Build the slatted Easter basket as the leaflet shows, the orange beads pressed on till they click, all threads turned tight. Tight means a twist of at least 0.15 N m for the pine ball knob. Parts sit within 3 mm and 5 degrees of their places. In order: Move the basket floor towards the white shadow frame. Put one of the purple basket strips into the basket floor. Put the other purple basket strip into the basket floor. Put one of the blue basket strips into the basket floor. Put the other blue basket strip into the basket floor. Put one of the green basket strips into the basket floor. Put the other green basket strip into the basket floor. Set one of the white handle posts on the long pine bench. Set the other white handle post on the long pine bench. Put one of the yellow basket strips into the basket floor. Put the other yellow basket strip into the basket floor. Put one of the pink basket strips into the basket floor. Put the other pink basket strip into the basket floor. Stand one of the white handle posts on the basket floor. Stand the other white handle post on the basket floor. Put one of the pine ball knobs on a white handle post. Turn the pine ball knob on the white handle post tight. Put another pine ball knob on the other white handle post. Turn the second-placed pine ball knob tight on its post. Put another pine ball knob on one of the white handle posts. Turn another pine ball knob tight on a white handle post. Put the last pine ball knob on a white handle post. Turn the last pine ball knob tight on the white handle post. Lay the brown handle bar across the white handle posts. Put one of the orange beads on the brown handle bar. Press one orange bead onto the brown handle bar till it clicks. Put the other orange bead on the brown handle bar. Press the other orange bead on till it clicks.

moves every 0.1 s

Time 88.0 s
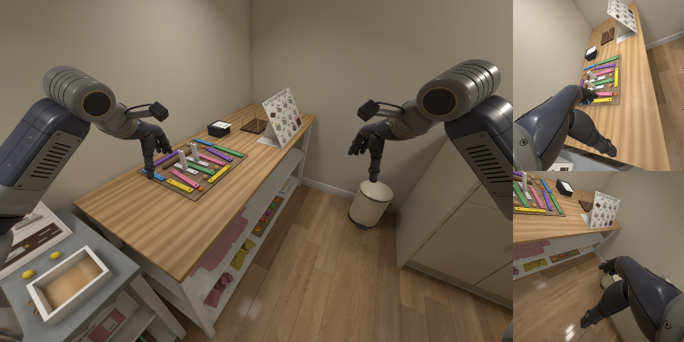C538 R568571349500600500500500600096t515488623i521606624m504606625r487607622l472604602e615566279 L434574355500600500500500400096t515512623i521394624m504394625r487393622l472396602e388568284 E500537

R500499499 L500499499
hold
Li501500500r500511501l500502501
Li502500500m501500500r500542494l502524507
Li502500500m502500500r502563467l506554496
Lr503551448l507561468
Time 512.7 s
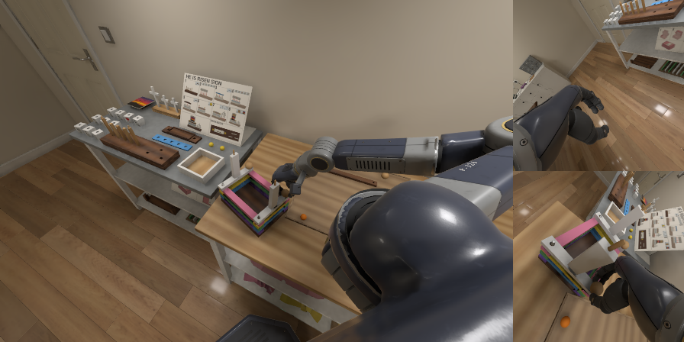C546 R525633349518598499421515560022t514530624i524565625m506568624r490540563l479539558e601547303 L365600243500600500570500428032t515477624i523430625m507430625r490460566l478461559e400605174 E466546

R500499500502520499500t502509498i499494499m500496499r500500497l501500497
hold
Rt504510498r500500497l500500498
Rt504512497i499494498m500494498r499500497l500500498
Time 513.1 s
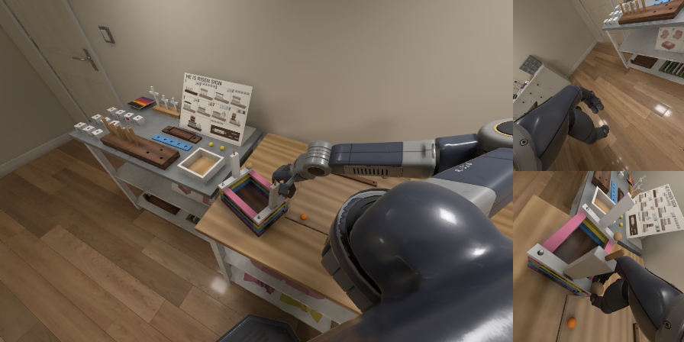C546 R525633349518598498433514573022t513530624i524564625m506568625r491540560l480539555e601549304 L365600243500600500570500428032t515477624i523430625m507430625r490460566l478461559e400605174 E466546

Rt504516495i499492497m500492497
Rt505526490i498487495m499487495r499501499l500501499
R501499500500502500500t506532486i497484494m499485494r500501499l500501499
R501499500500513500500m499485494
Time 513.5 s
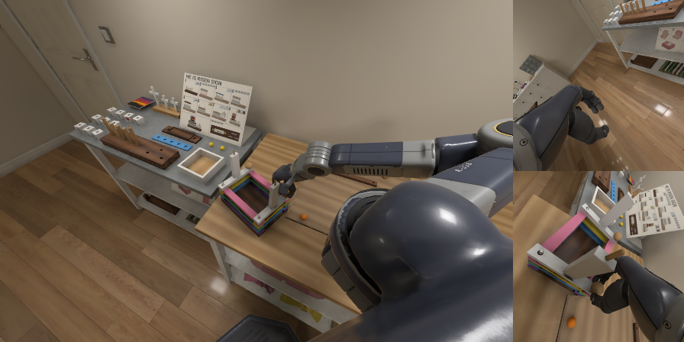C546 R525633349519598497434515574020t514531624i524564625m506568624r490540558l479540553e601549304 L365600243500600500570500428032t515477624i523430625m507430625r490460566l478461559e400605174 E466546

R500499500501526500500i497483494m500484493r500501499l500501499
R501499500501532500500l500501499
R501499501500533500500t507531487r500501499
R501499501500534500500e486514522
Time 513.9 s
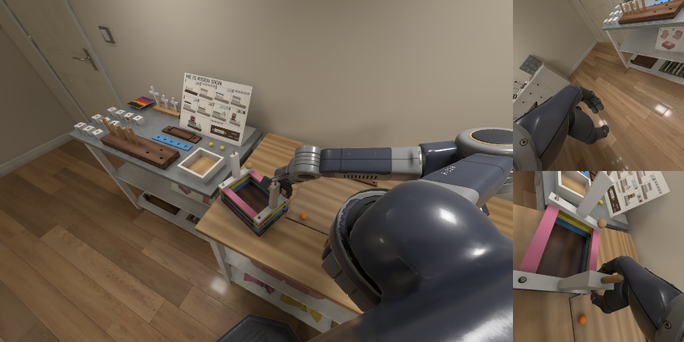C547 R525633350516598490471514595020t513531623i524564625m506568624r490541557l478541552e598557309 L365600243500600500570500428032t515477624i523430625m507430625r490460566l478461559e400605173 E466546

R502499500500534499500
R502499500500534499500r500501499l500501499
R502499500500534499500e482512522
R503499499500533499500t509531486m499483493r499501499
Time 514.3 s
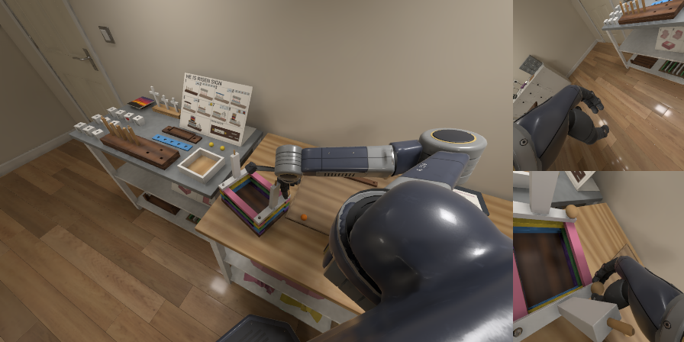C547 R524633350509598483521514597020t511531623i524563625m507568624r490542556l478542551e591563319 L365600243500600500570500428032t515477624i523430625m507430625r490460566l478461559e400605173 E466546

R503499499500533499500e482510518
R503499500500534500500t512532486
R502499500500533500500e481499516
R501499499500521499500t514532486m498482493
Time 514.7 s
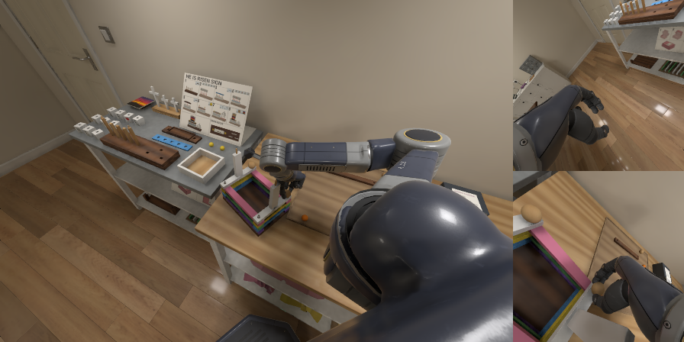C547 R525633350500598481564514575019t509531623i524562625m507568624r489543556l478542551e583566326 L365600243500600500570500428032t515477624i523430625m507430625r490460566l478461559e400605173 E466546

R501498499500508499500t516533486i498486495
hold
hold
Rt516533485
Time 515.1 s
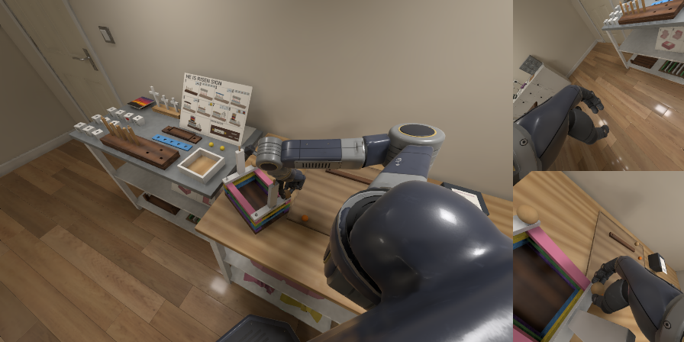C547 R525633350500598481569514571019t510531624i525562625m506568625r489543556l478542551e582565327 L365600243500600500570500428032t515477624i523430625m507430625r490460566l478461559e400605173 E466546

hold
hold
R501498500e500495501
Rt516533485
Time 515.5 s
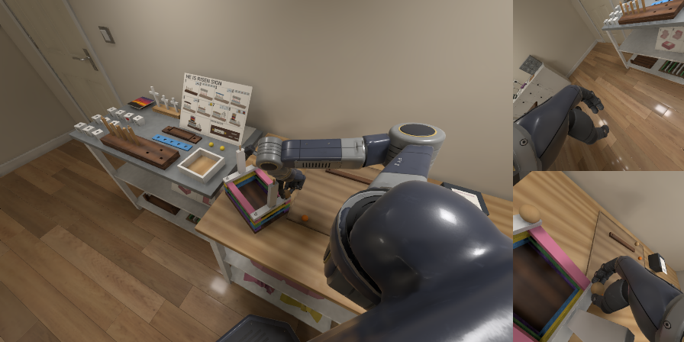C547 R525633350500598481569514571019t511531624i525562625m506568625r489543556l478542551e582565327 L365600243500600500570500428032t515477624i523430625m507430625r490460566l478461559e400605173 E466546

hold
R500498500
hold
Rt494519491i498489496m500486494
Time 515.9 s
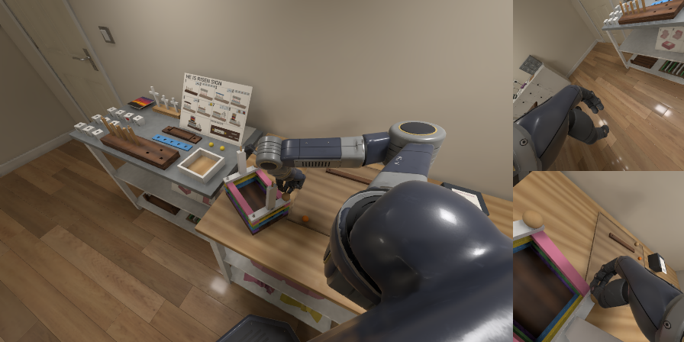C547 R525633350500598481569514571000t526549617i523557623m505557621r489543556l478542551e582564327 L365600243500600500570500428032t515477624i523430625m507430625r490460566l478461559e400605173 E466546

Rt493512495m500496500
Rt493508497i498489497m500499501r500500501
Rt495505499i498490497l501499501
Rt495502500i499491497m500501501r500500502
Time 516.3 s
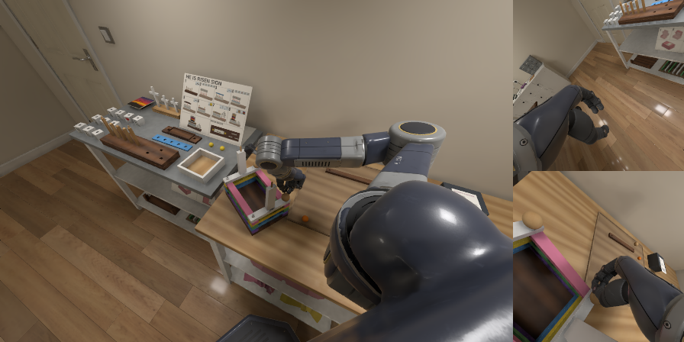C547 R525632350500598481570514570000t522549619i523558625m505554621r490542556l478541551e581564327 L365600243500600500570500428032t515477624i523430625m507430625r490460566l478461559e400605173 E466546

R500500498t494498501i500494498m501503502r500500502l501499502
Rt494493503i500497500m501505503
Rt494491504i500498500m501505503r500499501
R501498498t494489504i500501500m500505502r500499502l501500502
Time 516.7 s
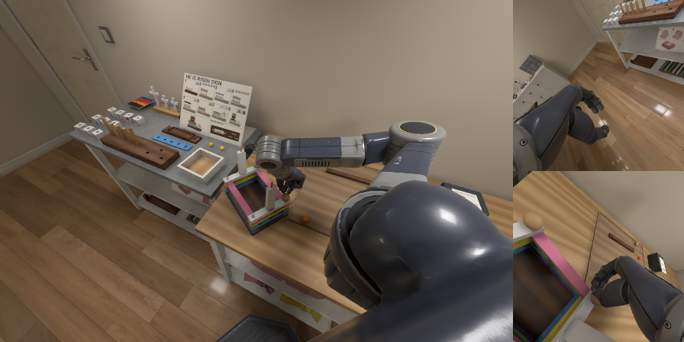C547 R525632350500598481570514570000t520545621i524557625m506559624r490542558l478541553e581564327 L365600243500600500570500428032t515477624i523430625m507430625r490460566l478461559e400605173 E466546

R501494497t495483503i500507500m500509501r500499504l501499504e499492501
R501489498t496479502i500514500m500512501r500499504l500499503e497480502
R501486498t496480502i500514501m500510501e498481501
R501487498t496482501i500509500r500500502l500500502e499489500
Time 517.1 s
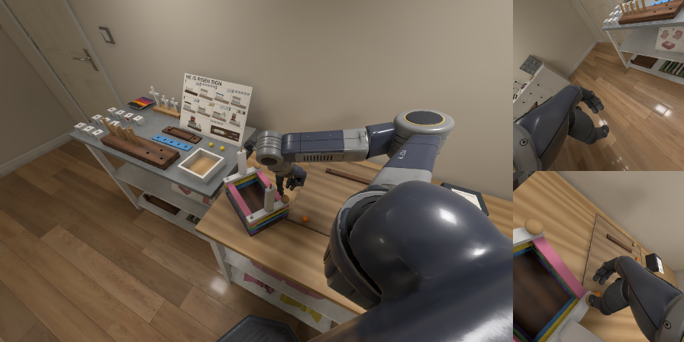C546 R525628350500598481570514570033t515524624i524571626m506571625r490541563l478540556e581558328 L365600243500600500570500428032t515477624i523430625m507430625r490460566l478461559e400605173 E466546

R500490499t499493500r500500502e500493500
R500493500t500499500m500501500r500500502e501495500
Rr500500502l500500502
hold
hold
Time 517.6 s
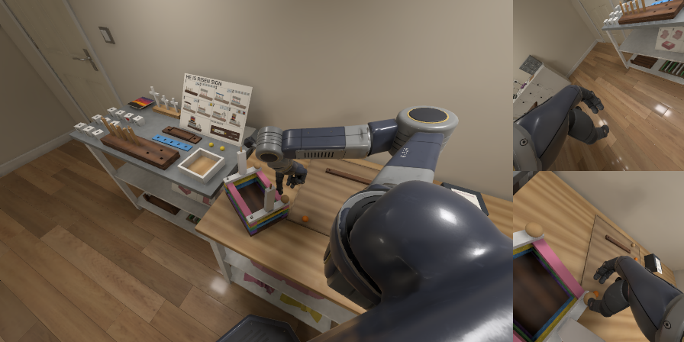C546 R525626350499598481570514570038t515520624i524573625m506573626r490540566l478540559e581556327 L365600243500600500570500428032t515477624i523430625m507430625r490460566l478461559e400605173 E466546

Rr500499501
Rl501499500
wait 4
R501500499
hold
hold
R500500494
R499501490e499493501
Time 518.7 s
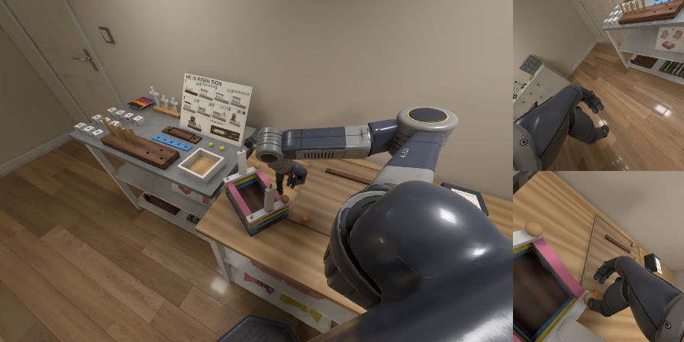C547 R524626349500598481570514570038t515520624i524573625m506573626r490540566l479539559e581557327 L365600243500600500570500428032t515477624i523430625m507430625r490460566l478461559e400605173 E466546

R499502487500501500500e496487502
R498502487e495492503
R498502491
R500502495
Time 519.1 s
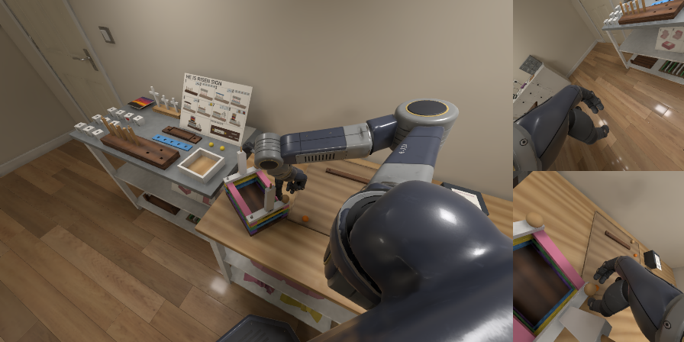C546 R524627345500598481570514570038t515520624i524573625m506573626r490540566l479539559e580553328 L365600243500600500570500428032t515477624i523430625m507430625r490460566l478461559e400605173 E466546

hold
hold
hold
hold
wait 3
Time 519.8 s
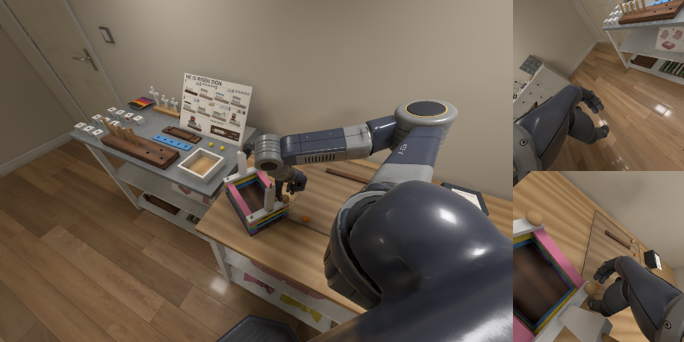C546 R524627344499598481570514570038t515520624i524573625m506573626r490540566l479539559e580554328 L365600243500600500570500428032t515477624i523430625m507430625r490460566l478461559e400605173 E466546

R501503500t500503500m500498500
R501506501t501511498i500495499m500494498r500501498l500501499
R500508500t500503500i500499500m500498500r500501500l500501500
R500510499t501510498i499494500m500495499r500500498l500500499
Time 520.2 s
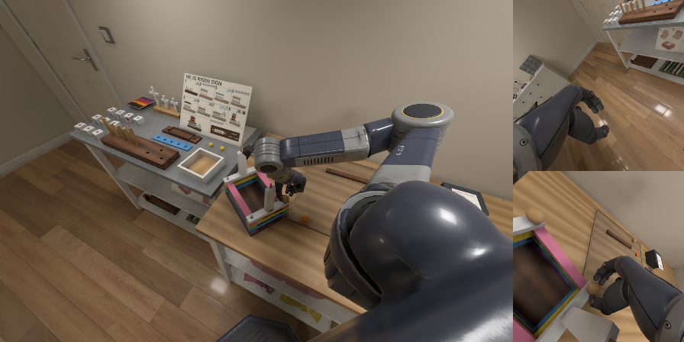C546 R524630344499598481570514570028t515527624i524571625m506569625r490541565l479540559e580555329 L365600243500600500570500428032t515477624i523430625m507430625r490460566l478461559e400605173 E466546

R501509500t500496501i500500501m500501501r500500501l500500501
R501507500
hold
hold
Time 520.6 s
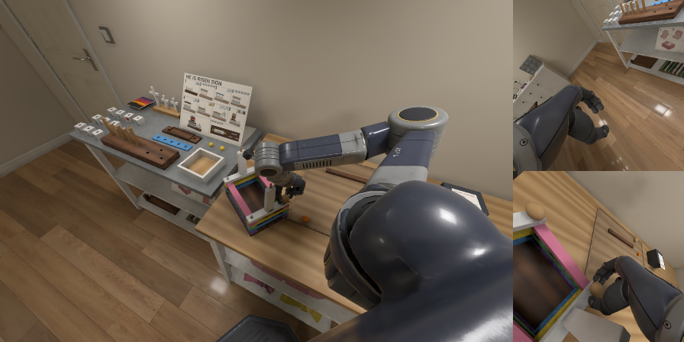C547 R524633345500598481570514570031t515524624i524570626m506569625r490540566l478539560e579557329 L365600243500600500570500428032t515477624i523430625m507430625r490460566l478461559e400605173 E466546

hold
R499499499t500505500i500494500m500495500
R499499498
R499500498t500505500i500494500m500499500
R499500498500500501500t500505500i500499499m500500499
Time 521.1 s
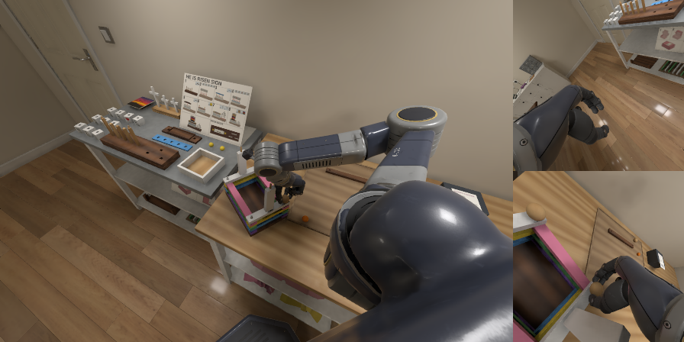C547 R523633344500598481570514570025t515527625i524566626m506568626r490540566l478539560e579557329 L365600243500600500570500428032t515477624i523430625m507430625r490460566l478461559e400605173 E466546

Rt500505499i499496499m500495498r500500499l500500499
R500500498500501500500t501510497i499493498m500491497r500500497l500500497
Rt501514495i499490497m499488496l501500497
Rr500500497
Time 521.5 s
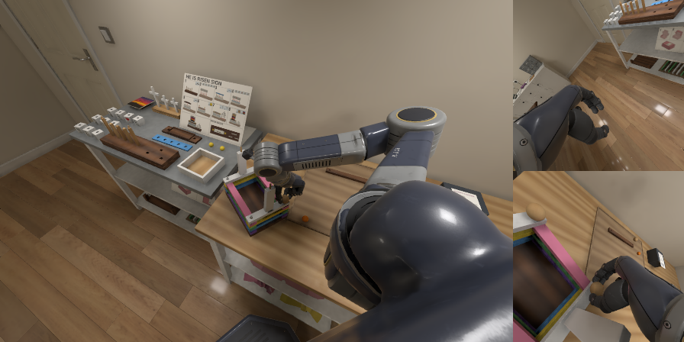C547 R523633344499598481571514569022t515529624i524565625m507568625r490540564l478539557e579557329 L365600243500600500570500428032t515477624i523430625m507430625r490460566l478461559e400605173 E466546

R500499499500502500500i499492498m499490497r500500497l501501498
R501499499500505500500l501500498
Rt502514496r500500497l500500498
Rr500500497l500500498
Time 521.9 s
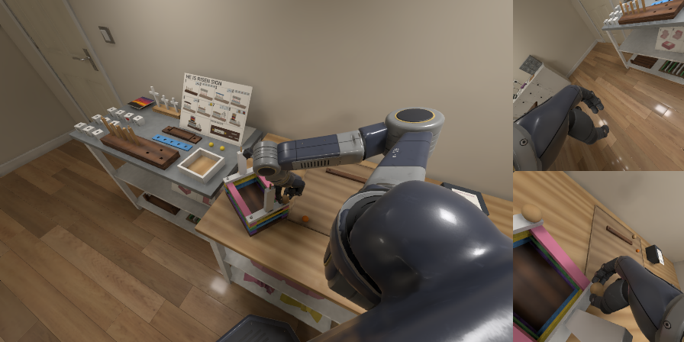C547 R523633344498598481574514566022t514529624i524563625m506567625r490540561l479540555e579558329 L365600243500600500570500428032t515477624i523430625m507430625r490460566l478461559e400605173 E466546

hold
Rt503515496r500501497l500501498
Rt503519494i498492497m500489496l500501498
Rt505529489i497487496m500484494
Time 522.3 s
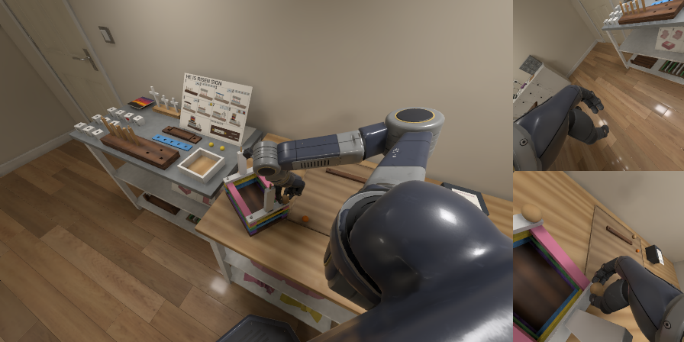C547 R523633344498598481574514566022t515529624i524563625m506567625r490541557l478541552e579558329 L365600243500600500570500428032t515477624i523430625m507430625r490460566l478461559e400605173 E466546

R501499498500503500500t505533486i497485494m499482492r500501499l500501499
R502499497500514500500t505533486i497484494m499481492e496501503
R503499496500524500500t505533486r499501499e490492506
R502499497500518500500r499501499e491491505
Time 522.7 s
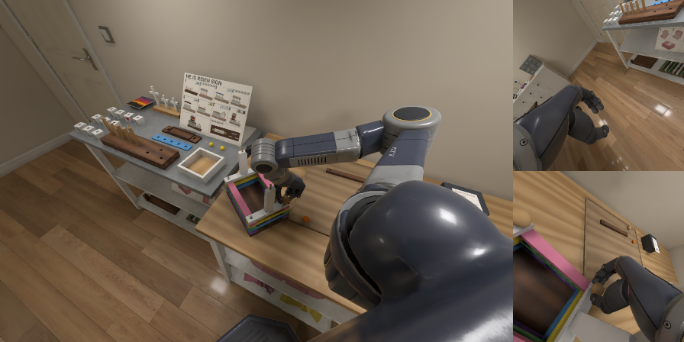C547 R523633344495598482585514551020t512530624i523561625m506567625r490542557l478542551e577557331 L365600243500600500570500428032t515477624i523430625m507430625r490460566l478461559e400605173 E466546

R502499498500507500500t508533486i498486495m499480492
hold
R501499499t511533485i498487495
Rt508526490i498490496m500485494
Rt503509498i499497499m500494498
Rt500499500i500501500m500501500
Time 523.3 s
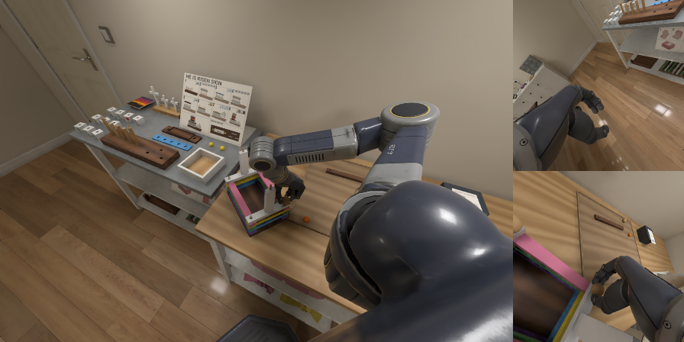C547 R523633344494598482588514546020t511529624i524561625m506568626r490542556l478542551e576556331 L365600243500600500570500428032t515477624i523430625m507430625r490460566l478461559e400605173 E466546

Rt500498500i500502500m500502500
Rt500497500i500503500m500503500
Rt500497500i500503500m500503500
Ri500503500
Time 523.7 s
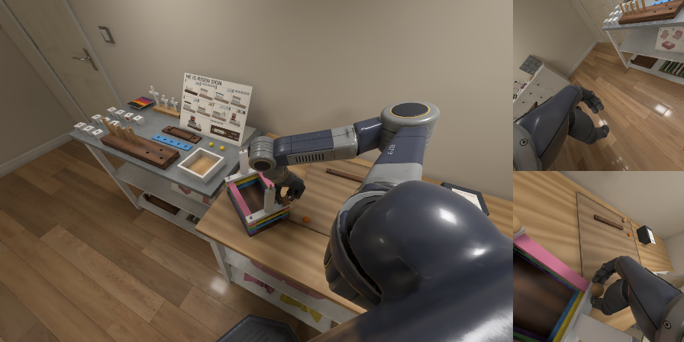C547 R523633344494598482588514546028t511525624i524565625m506572626r490542556l478542551e576556331 L365600243500600500570500428032t515477624i523430625m507430625r490460566l478461559e400605173 E466546

Rm500499500
Rt500498500m500498500r500500501
Rt502499500i500502500r500498503l500500503
Rt503500500m500498499r500498506l501498505
Rt503500500i500502500r500499504l500499503
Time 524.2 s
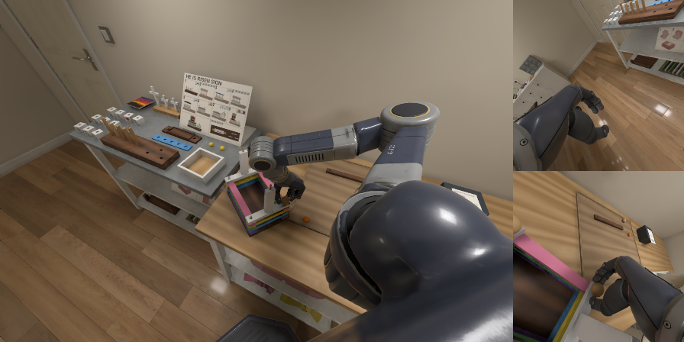C547 R523633344494598482588514546030t513524624i524568625m506570625r490540561l478541555e576556331 L365600243500600500570500428032t515477624i523430625m507430625r490460566l478461559e400605173 E466546

Rl501497504
Rr500500502l501499503
hold
R501498499t501497500i500504500m501504500r500500502
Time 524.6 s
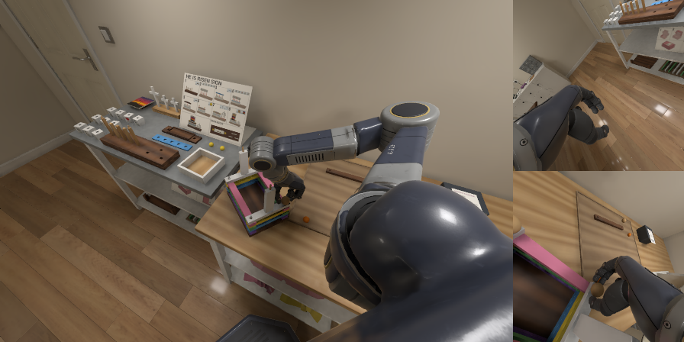C547 R523633344494598482588514546030t514524624i524569625m506570625r490540563l479539558e576556331 L365600243500600500570500428032t515477624i523430625m507430625r490460566l478461559e400605173 E466546

R501494499r500500502l500500501
R501488499m500503500r500500502l500500501e500491499
R504482498500502500500r500500502l500500501e501480497
R511479497500504500500e506473492
